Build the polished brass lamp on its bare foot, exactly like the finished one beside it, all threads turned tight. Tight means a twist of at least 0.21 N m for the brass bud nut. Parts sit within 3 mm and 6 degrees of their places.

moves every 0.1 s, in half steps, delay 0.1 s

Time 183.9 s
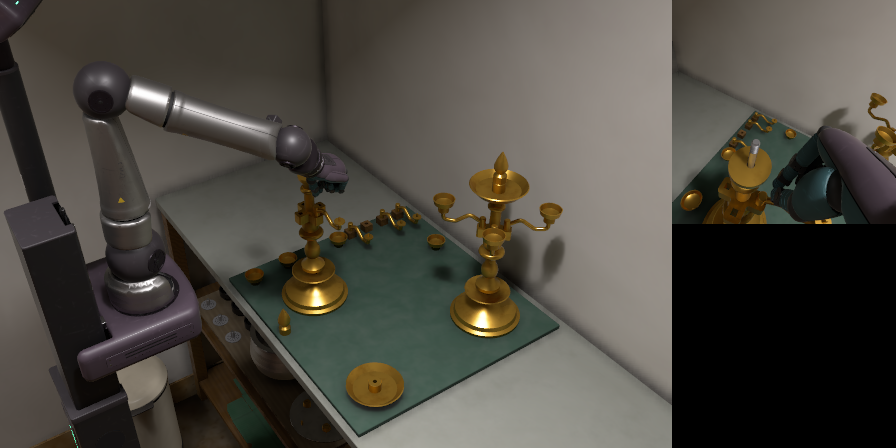C536 R484732598480594528581499559000t514539625i517550625m506543574r490540566l478539559e394647552

hold
Rl500500499
hold
hold
Rt501503499
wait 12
Rl501500500
hold
hold
hold
R502484495i500502500
R508472493t501500499i500505501
R518472498498498501500t500493500i499512502
R528488507497496503500t500488499i498515501l500500501
R542516528493492505500t500489500i498515500
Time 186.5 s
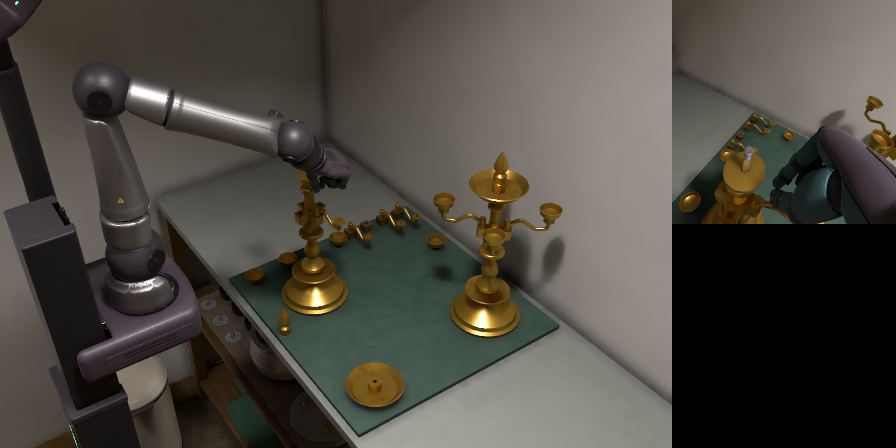C536 R485728598480594527580499560000t514535624i517555627m506543574r490540566l479539559e394647552

R557544546491488505500e576520619
R572568564489486506500t500498500e600536638
R581584577487484507500e612554641
R580594588487486507500e612566630
R574600595485488505500t500501500
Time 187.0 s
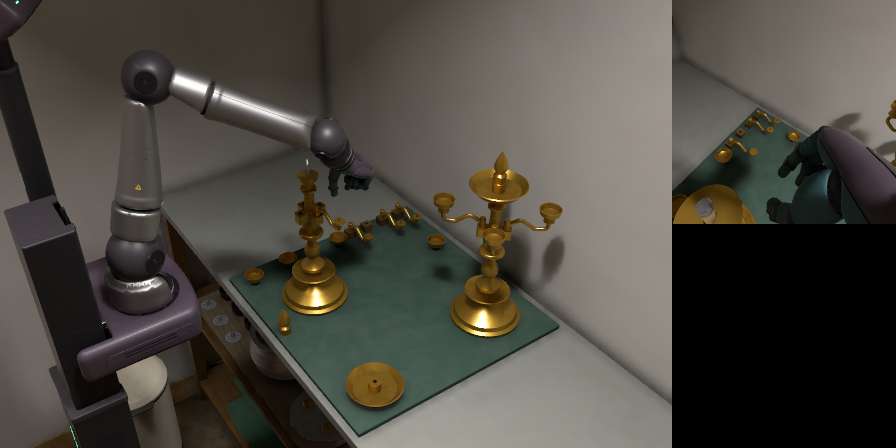C536 R497738608474595519575507566013t514527624i516567626m506543574r490540566l479539560e409652573

R563602601485492505500t501501500
R552602605485496505500
R543602610485498505500
R536602613485500505500e555592589
R531602616485498505500e548598587
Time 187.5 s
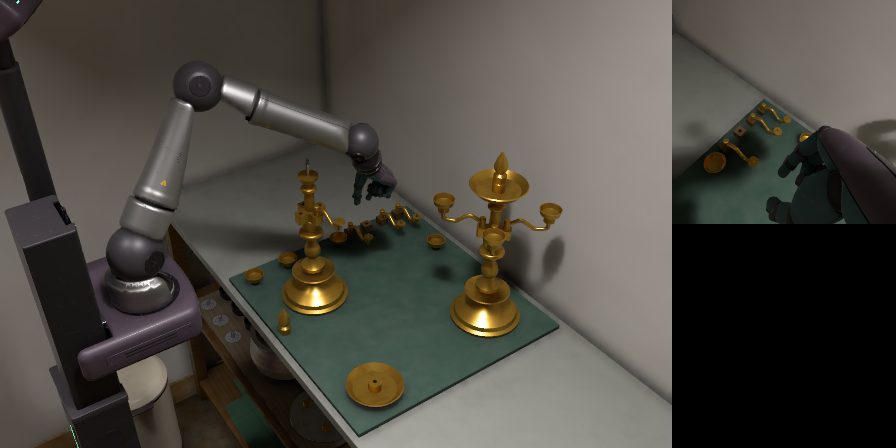C536 R509759628469595507571518568012t515528624i516567626m506543574r490540566l479539560e427667594

R523604617485498505500e542604583
R516604615485496505500e538606576
R510604605487496505500e532606567
R498602584491496503500
R489600559492498503500
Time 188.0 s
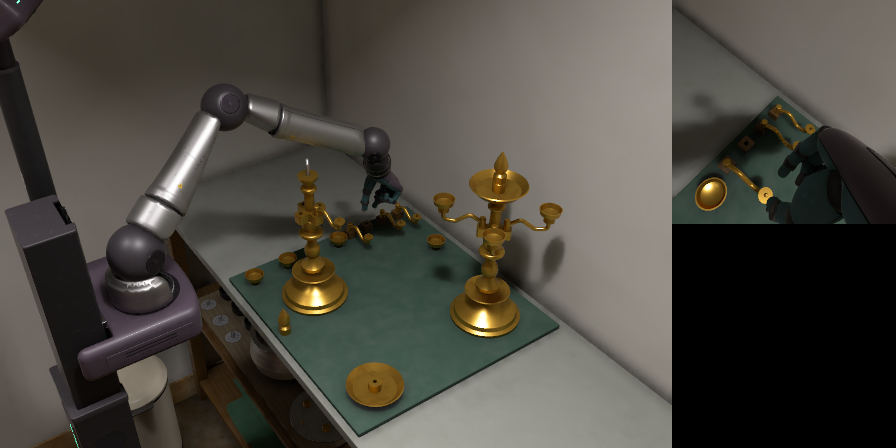C536 R513779650465593496568529567012t515528624i516567626m506543574r490540566l479539560e435687610

R482586534
R482568515
R487540505
hold
hold
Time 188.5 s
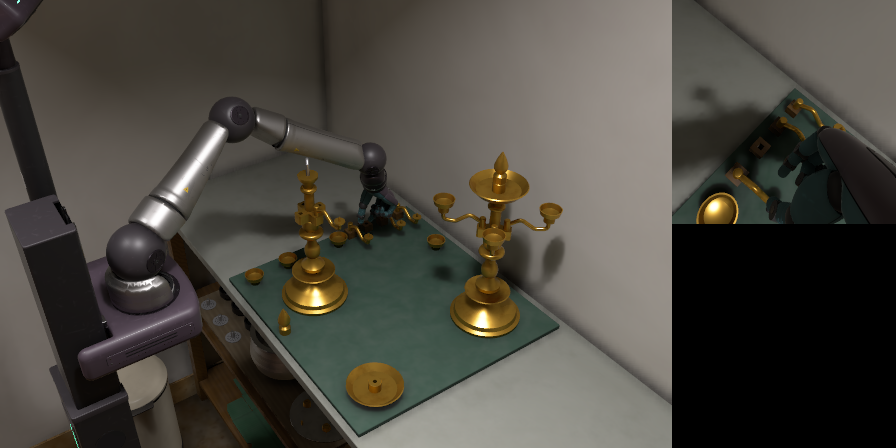C536 R511794656464593493567531567012t515528624i516567626m506543574r490540566l479539560e438697616

hold
R499500496
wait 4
R501496496
hold
hold
R494512496
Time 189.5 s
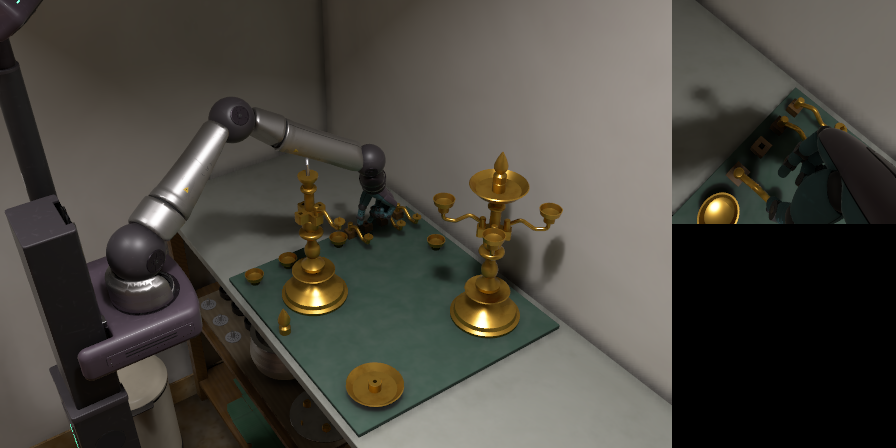C536 R511794656464593493568531567012t515528624i516567626m506543574r490540566l479539560e438697616

R487526494
R483536493
R483538493e499516509
R485532495
R487528494
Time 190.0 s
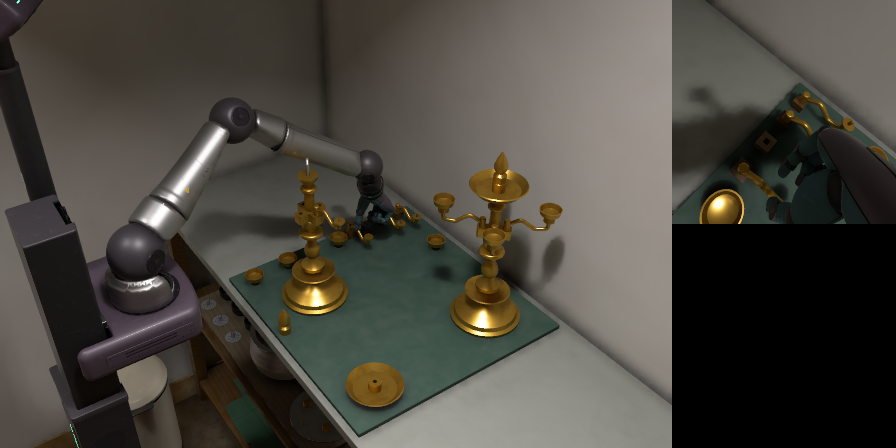C536 R509799656464593493568531567012t515528624i516567626m506543574r490540566l479539560e438698616

hold
R495508498
hold
hold
hold
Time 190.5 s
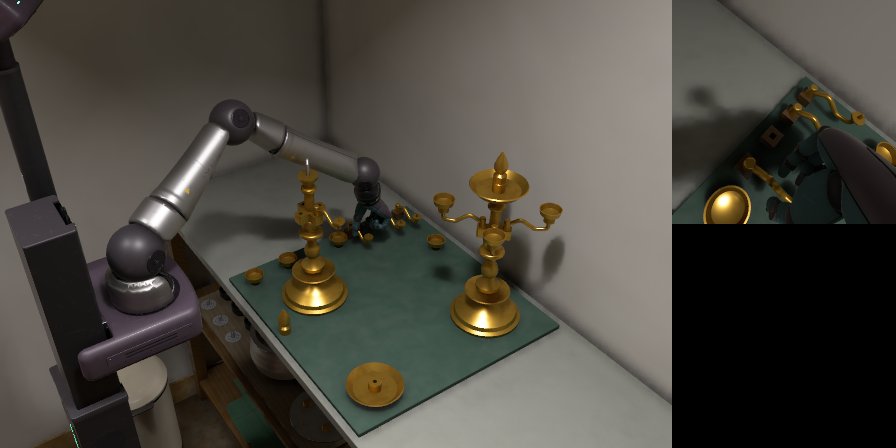C536 R507803655464593493568531567012t515528624i516567626m506543574r490540566l479539560e437700617

R499500498t500504500i500495500
hold
Ri500495500
Rt500503501i500495500
Rt500503500i501495500
Rt500504500i501495500
